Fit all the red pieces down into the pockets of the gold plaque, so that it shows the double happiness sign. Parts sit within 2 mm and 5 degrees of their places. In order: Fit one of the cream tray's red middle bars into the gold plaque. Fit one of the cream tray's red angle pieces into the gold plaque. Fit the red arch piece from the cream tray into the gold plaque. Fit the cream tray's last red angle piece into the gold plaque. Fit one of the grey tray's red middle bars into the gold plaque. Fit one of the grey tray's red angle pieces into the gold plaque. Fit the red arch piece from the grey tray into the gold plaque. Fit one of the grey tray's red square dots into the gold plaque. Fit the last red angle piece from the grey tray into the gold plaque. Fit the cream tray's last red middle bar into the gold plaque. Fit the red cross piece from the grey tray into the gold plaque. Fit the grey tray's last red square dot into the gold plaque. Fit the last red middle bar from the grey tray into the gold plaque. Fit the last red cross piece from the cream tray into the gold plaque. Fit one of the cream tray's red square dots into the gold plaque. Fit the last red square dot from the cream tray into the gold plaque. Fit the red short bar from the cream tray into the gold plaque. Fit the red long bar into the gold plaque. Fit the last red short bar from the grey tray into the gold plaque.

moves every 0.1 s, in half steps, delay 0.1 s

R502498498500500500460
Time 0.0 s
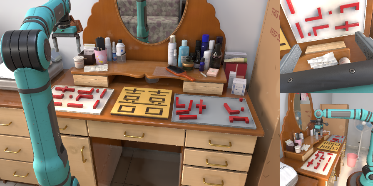C528 R404607561500600500401500513110

R514510498502500500460
R534528500506502499460
R561556500508502499460
R581580503510502499462
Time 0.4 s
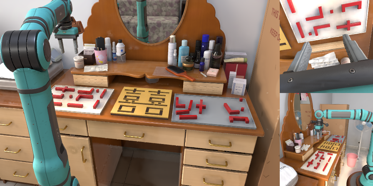C528 R406610561500600501401500513054

R593600503512502498500
R596610504512502498500
R591616502512504498500
R585620502512504498500
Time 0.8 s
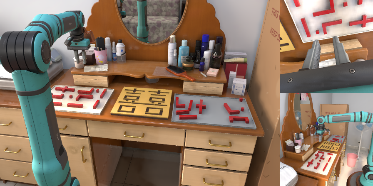C528 R421626562501600507401500515026

R578626503512504498500
R571628501511502496500
R564630502511502496500
R555630501511502496500
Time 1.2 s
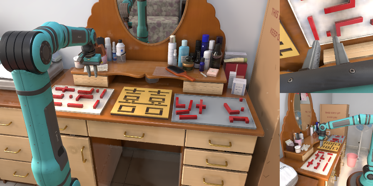C528 R434647562502599513401500516026

R545616501512502498500
R531594501512502497500
R518562500
R508532498
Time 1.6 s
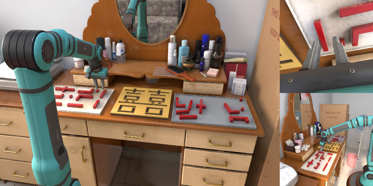C528 R441665563503598519402500518026

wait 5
R500496498
hold
hold
R500496498
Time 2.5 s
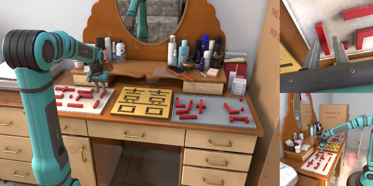C528 R441668563504598520402500518026

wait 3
R507500496
R513504495500502500500
R513514495
R508522498
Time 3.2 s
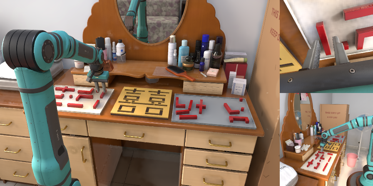C528 R442668563504598520402500518026

R504524499
R502520500
hold
hold
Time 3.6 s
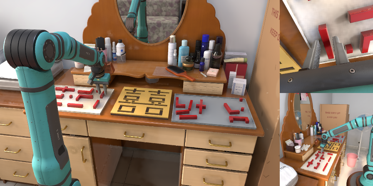C528 R443672563504598520402500519026

R500500498
R500498498502500500474
hold
R500498498
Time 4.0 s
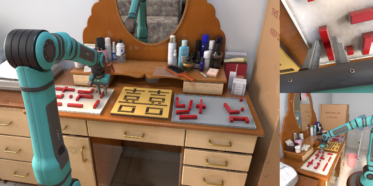C528 R443673562504598520402500519023

R499498498500500500500
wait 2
R499474498
R501454498500504500500
R514440492500518500500
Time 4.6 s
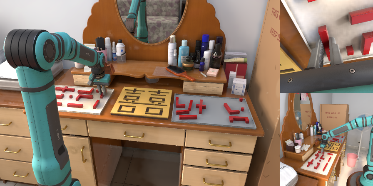C528 R443672562504598520402500519013

R531444486500538500500
R552456479500560500500
R567468474500578500500
R575480471500588500500
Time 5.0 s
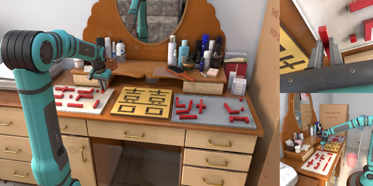C528 R447663561507598520406500535013

R578486468499592498500
R578492467500592497500
R579496466500592497500
R578500466500592497500
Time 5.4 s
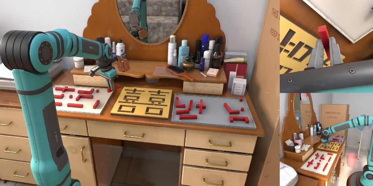C528 R460661556515598514434500576013

R577504466498592499500
R575510466498592499500
R567516466500590500500
R552518473500576498500
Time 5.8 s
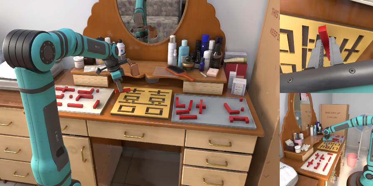C528 R472662551520598504481500598013

R536520480500558498500
R521514490498534498500
R509508494
hold
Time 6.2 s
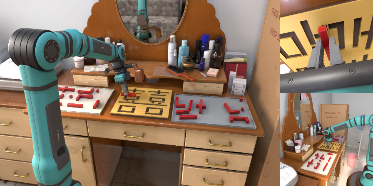C528 R479665547521598497517500599013

hold
hold
R505500497
R511504495
R511512495
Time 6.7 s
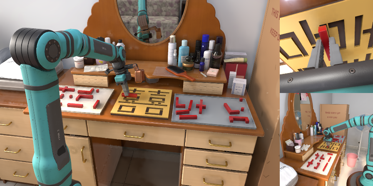C528 R480665547521598495519500598013

R507518496
R501522498
R499520498
R498520499
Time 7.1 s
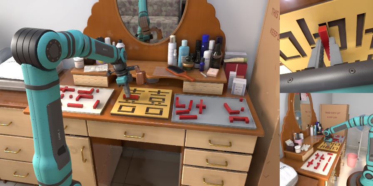C528 R482668547521598495519500598013

R498518499
hold
hold
hold
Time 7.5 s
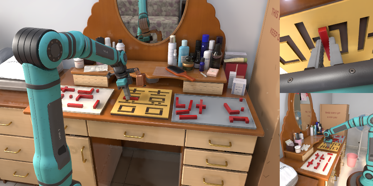C528 R481671547521598496519500598013

R499500498500500500513
R499498498
hold
hold
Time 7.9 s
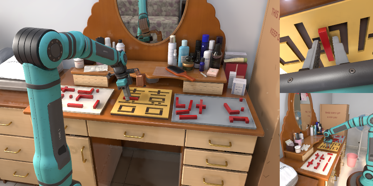C528 R482671547521598495519500598026

hold
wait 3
R498482499
R494466500
R468450504501500504500
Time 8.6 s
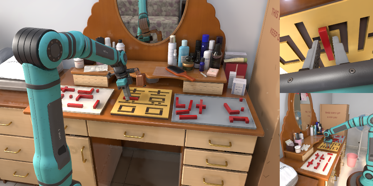C528 R482671547521598495519500598026

R437448511502500508500
R401458516503500510500
R379470521503500512500
R368484524503500512500
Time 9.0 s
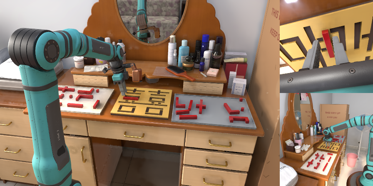C528 R474663548518598496519500598026

R364492524503500512500
R364498523503500512500
R364500523503500512500
R363502522503500512500
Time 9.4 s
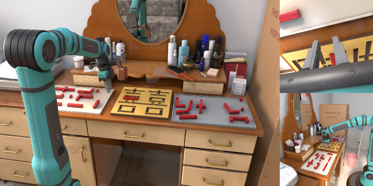C528 R452662552513599498519500598026

R364504524503498512500
R368510522503498514500
R376518522503500514500
R399526517503500512500
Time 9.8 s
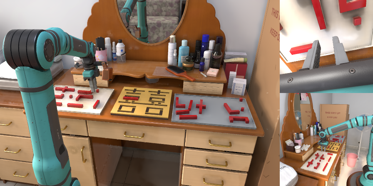C528 R431662556507600499519500598026

R427532511500500512500
R458524506
hold
hold
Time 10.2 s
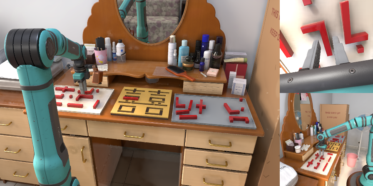C528 R417667559501600500519500598026

hold
hold
hold
R507502493
R512506490
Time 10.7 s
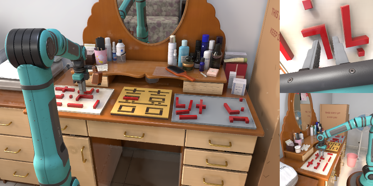C528 R416668559500600500519500598026

R512516490
R509524492
R504526497
R500520498
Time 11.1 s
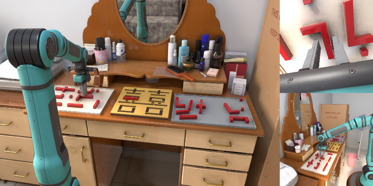C528 R418671557500600500519500598026

R500512498
hold
hold
R500498500502500500474
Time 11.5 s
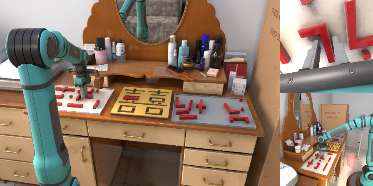C528 R418673557500600500519500598026

hold
R500498498
hold
hold
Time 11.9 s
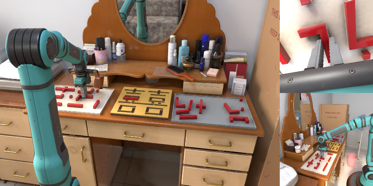C528 R418673558500600500519500598013

hold
R500476498
R506454497
R528434487
R558432473
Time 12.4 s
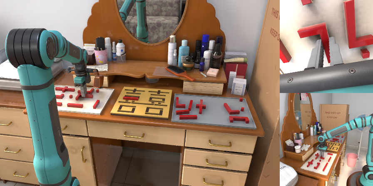C528 R418671558500600500519500598013

R589448456
R612466446
R623484440
R629492439
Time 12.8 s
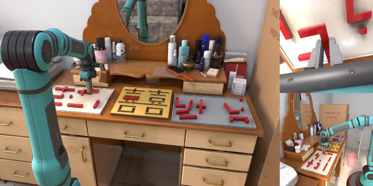C528 R429662552499600501519499598013

R629496439
R629498437
R629500437
R629502437
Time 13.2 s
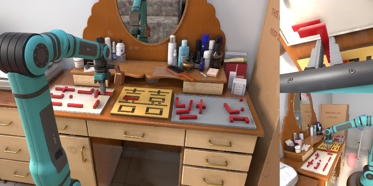C528 R450661543499600501519499598013

R625508440
R618514443
R595522454
R571526464
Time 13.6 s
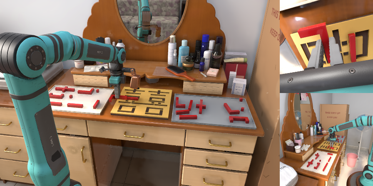C528 R470662533499600501519499598013

R541522478
hold
hold
hold
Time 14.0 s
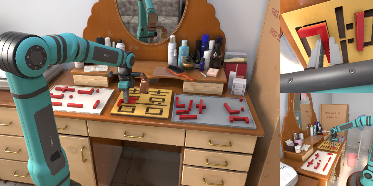C528 R479666529500600501519500598013

hold
R500508500
R500518500
R500524498
R498524498
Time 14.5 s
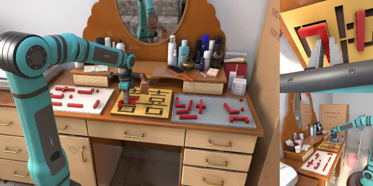C528 R480667529500600500519500598013

R498522498
R498520498
R500514498
hold
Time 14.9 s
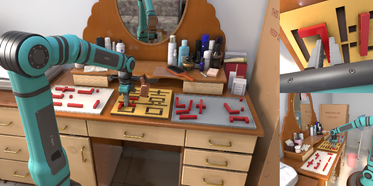C528 R480671529500600500519500598013

hold
R500502498500500500513
R500500498
hold
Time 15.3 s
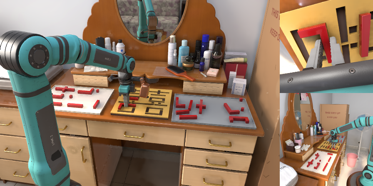C528 R480672529500600500519500598025

hold
hold
hold
R498480500
R494462501
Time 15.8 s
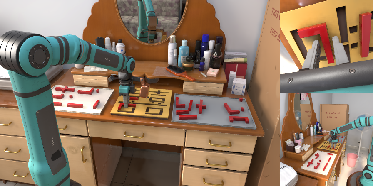C528 R480672529500600500519500598026

R469448508
R436446516
R403456527
R382470533
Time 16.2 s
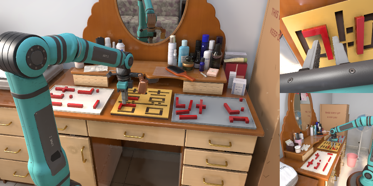C528 R476666530500600500519500598026

R373484537
R369494537
R367496538
R366498536
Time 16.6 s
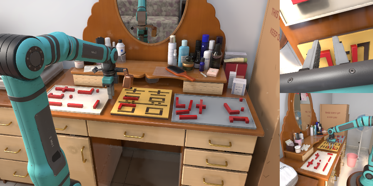C528 R457662536501600500519500598026

R364498536
R365498538
R365498538
R367498538500498502500
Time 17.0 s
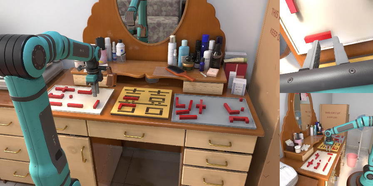C528 R435662542501600500519500598026

R367500538
R367500538
R367500537
R367500537
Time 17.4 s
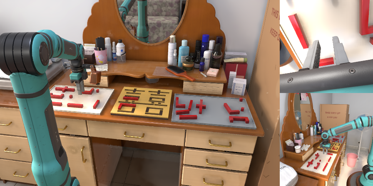C528 R414662548501600500518500598026

R367502537
R367502539
R371512538
R380518534
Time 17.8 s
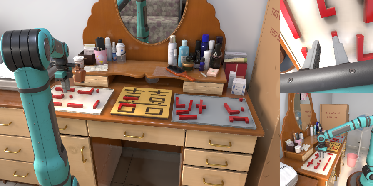C528 R392662555501600500518500598026

R403528526
R430530519
R461524511
hold
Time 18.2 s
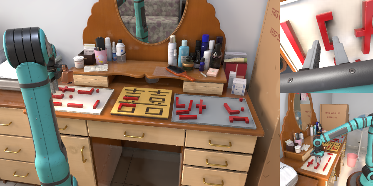C528 R375666560501600500518500598026

hold
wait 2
R502498498
hold
R504498497
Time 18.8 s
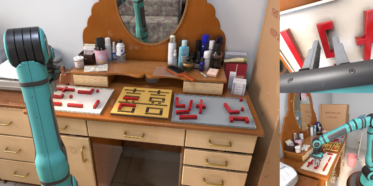C528 R373668560500600500518500598026

hold
hold
hold
R508500490
R514504485
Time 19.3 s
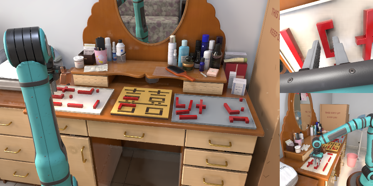C528 R373668560500600500518500598026

R514514485500502500500
R509522492
R504526497
R502522498
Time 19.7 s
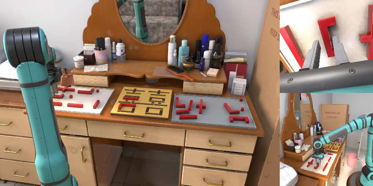C528 R375671559500600500519500598026

R502512498
R502504498
hold
R502498498500500500474
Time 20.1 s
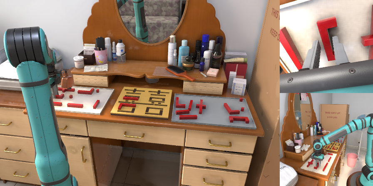C528 R375673559500600500519500598026

hold
hold
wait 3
R502476500
R506454499500496500500
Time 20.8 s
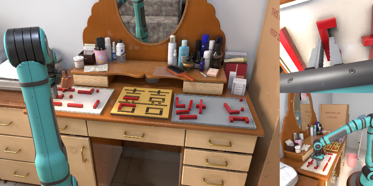C528 R375673558500600500519500598013

R526438497500480500500
R550438497500462500500
R578450495500440500500
R598464496500424500500
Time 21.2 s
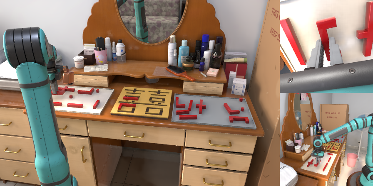C528 R378666558500600500510500599013

R610480494500414500500
R615490495500410500500
R616494495500408498500
R617496494501406498500
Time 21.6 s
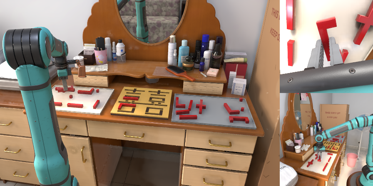C528 R395661558499600500466500594013

R616498493501406498500
R617498494501408498500
R616498495501408499500
R615498494502408499500
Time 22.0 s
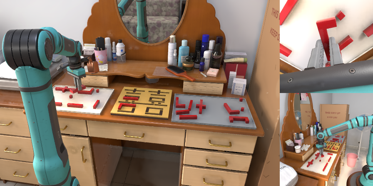C528 R413661557500600500423500564013

R615498495500408500500
R616498494500408500500
R616498494500408500500
R615498493500408500500
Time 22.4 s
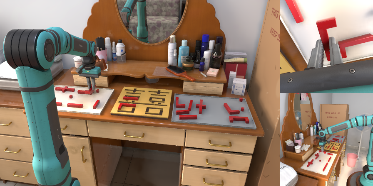C528 R432661557500600500402500518013

R614498494500406500500
R615498495500406498500
R615498496500406498500
R615496494501408498500
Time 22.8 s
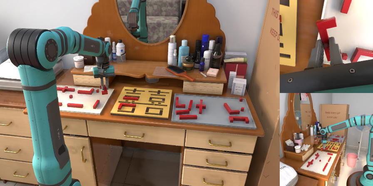C528 R451661556499600500406499467013

R615500494500408500500
R614504493500408500500
R612510495500408500500
R604514495502410499500
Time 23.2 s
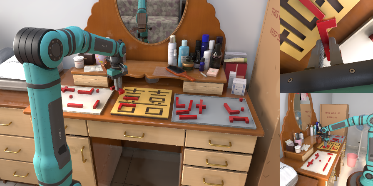C528 R467661556499600500430500429013

R583520495501424497500
R558524496499442498500
R533516497499466498500
hold
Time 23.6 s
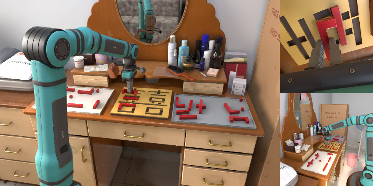C528 R484665555500600500474500403013

R504502499500494500500
hold
R498498498
hold
